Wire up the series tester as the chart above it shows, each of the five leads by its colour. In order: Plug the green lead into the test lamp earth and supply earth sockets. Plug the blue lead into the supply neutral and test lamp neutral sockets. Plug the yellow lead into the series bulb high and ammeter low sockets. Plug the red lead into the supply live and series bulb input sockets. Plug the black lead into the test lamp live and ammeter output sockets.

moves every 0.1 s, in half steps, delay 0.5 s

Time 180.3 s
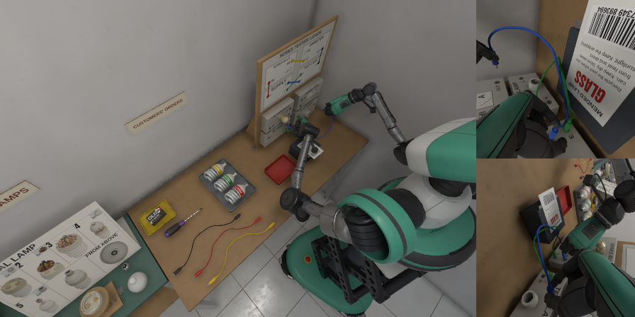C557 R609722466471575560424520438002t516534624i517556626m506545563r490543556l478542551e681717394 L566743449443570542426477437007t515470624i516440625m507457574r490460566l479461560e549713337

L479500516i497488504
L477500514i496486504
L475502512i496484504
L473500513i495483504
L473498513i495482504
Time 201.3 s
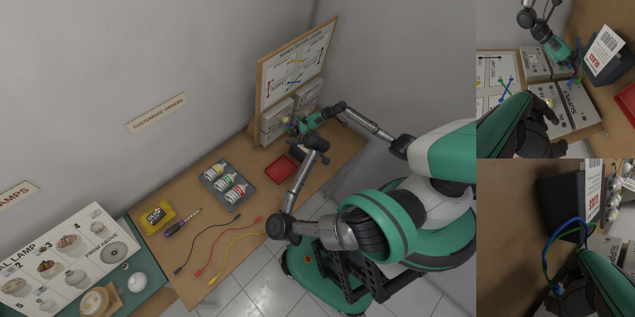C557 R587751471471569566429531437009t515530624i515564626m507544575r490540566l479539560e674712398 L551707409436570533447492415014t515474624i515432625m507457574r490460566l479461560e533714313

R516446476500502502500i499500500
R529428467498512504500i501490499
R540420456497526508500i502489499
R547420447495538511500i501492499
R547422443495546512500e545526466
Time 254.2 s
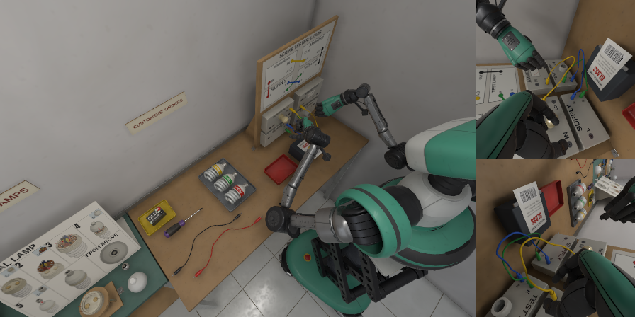C557 R599714459474569568418521447014t515526625i515568625m506543574r490540566l479539560e677720387 L557708416442572539438492422013t514473624i515433625m506456574r490460566l478461560e534715319

R540488476498528504500
R521494488498516500500
hold
hold
hold
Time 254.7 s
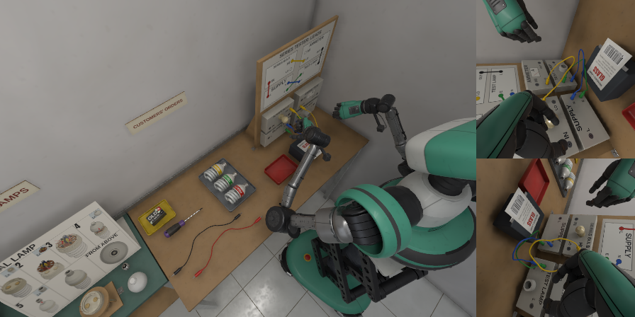C557 R618708447498570571401511487014t515526625i515568625m506543574r490540566l479539560e687727377 L557708415442572539438492422013t514473624i515433625m506456574r490460566l478461560e534715319

hold
hold
hold
R498500500
hold
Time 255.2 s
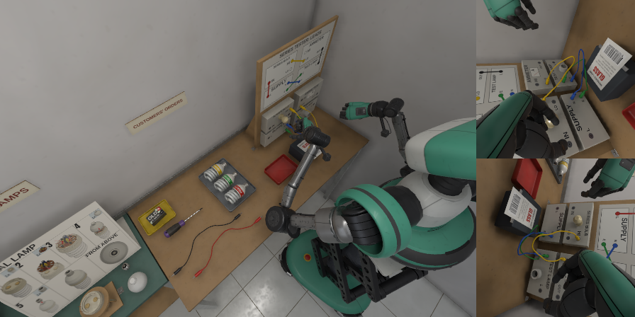C557 R622707445505571570401510497014t515526625i515568625m506543574r490540566l479539560e688728375 L557708416442572539438492422013t514473624i515433625m506456574r490460566l478461560e534715319

hold
R500500500
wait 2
B499501501
B496505506
B492512512
B487519519
B483525525
B478530531
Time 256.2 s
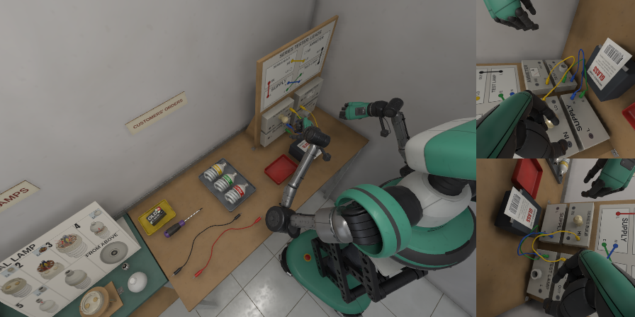C557 R622708445504571570401510497014t515526625i515568625m506543574r490540566l479539560e687728375 L557708415442572539438492422013t514473624i515433625m506456574r490460566l478461560e534715319

B475534536
B472538540
B470541543
R500498498 B468543545
B467544547
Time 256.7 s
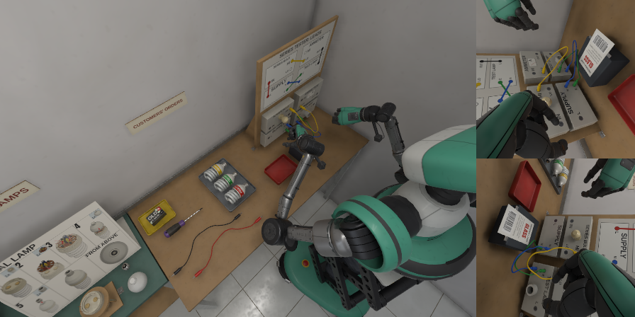C557 R607708434500571570401510490014t515526625i515568625m506543574r490540566l479539560e677728369 L544708400440572534444492418013t514473624i515433625m506456574r490460566l478461560e527715302

B467544547
B468543546
B469541544
B471539541
B474536537
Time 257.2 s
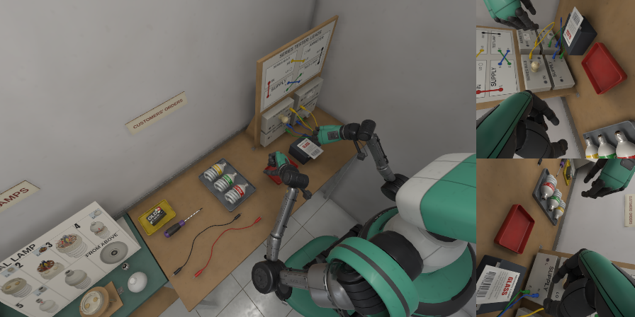C557 R577708406489571569404510475014t515526625i515568625m506543574r490540566l479539560e656728352 L520708363435572525457492410013t514473624i515433625m506456574r490460566l478461560e518715264

B478531533
B481526528
B485520521
B490514514
B495507508
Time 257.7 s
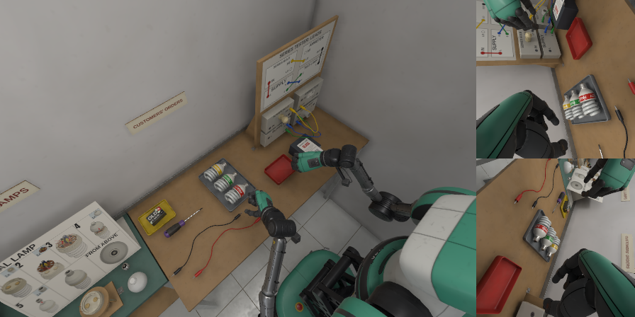C557 R552707374479571567408510461014t515526625i515568625m506543574r490540566l479539560e638728333 L502708323432572516470493405013t514473624i515433625m506456574r490460566l478461560e514715225

hold
hold
hold
hold
hold
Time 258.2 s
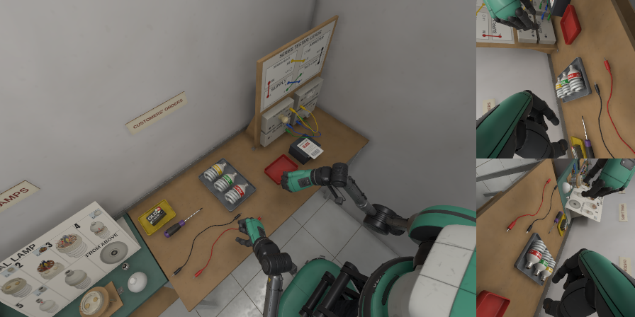C557 R542707358474571566411510455014t515526625i515568625m506543574r490540566l479539560e630728323 L495708304431572511477493403013t514473624i515433625m506456574r490460566l478461560e515715207

L485512491502492502500t501499500
L468528485504482502500t501500500i500501500
L441554473506466503500
L420574463508452503500
L405586454509444505500
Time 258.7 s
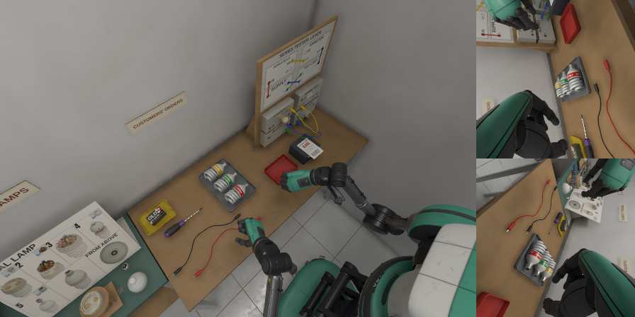C557 R542708358474571566411510455014t515526625i515568625m506543574r490540566l479539560e630728323 L495708304431572511477492403013t514473624i515433625m506456574r490460566l478461560e515715207

L401588453511442507500
L401588453511442507500
L403592455511442507500
L408594456511442507500
L414596462511444507500
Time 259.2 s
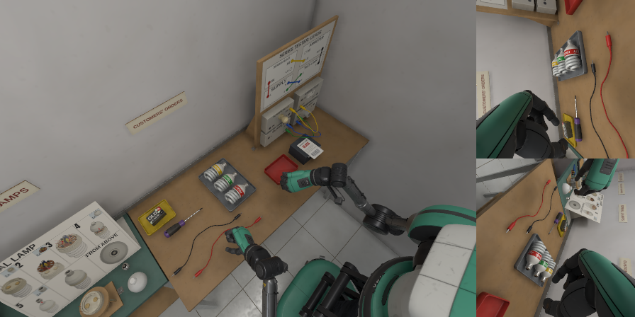C557 R542708358474571566411510455014t515526625i515568625m506543574r490540566l479539560e630728323 L480722296429570493508497400013t515473624i515434625m506456574r490460566l478461560e520719200

L435578472509456505500
L458554482504470504500
L481526492502484504500
L494510497
hold
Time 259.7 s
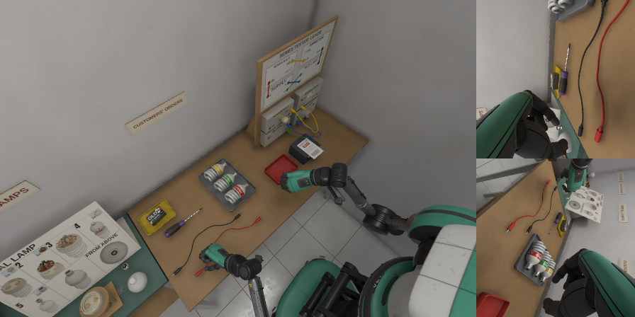C557 R542708358474571566411510455014t515526625i515568625m506543574r490540566l479539560e630728323 L457745284436568464554507416013t515473624i515434625m506456574r490460566l478461560e527724201

hold
L500510500
L500522500
L502538500
L502548500
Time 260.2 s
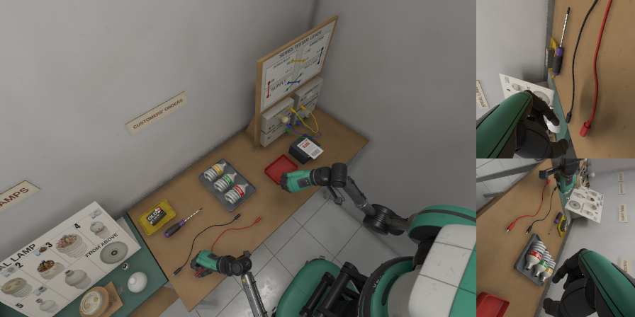C557 R542707358474571566411510455014t515526625i515568625m506543574r490540566l479539560e630728323 L452752281440568457565510425013t515473624i515434625m506456574r490460566l478461560e529726205

L502548500
L500536500
L500522502
L500514500
L500510500
Lt503500500
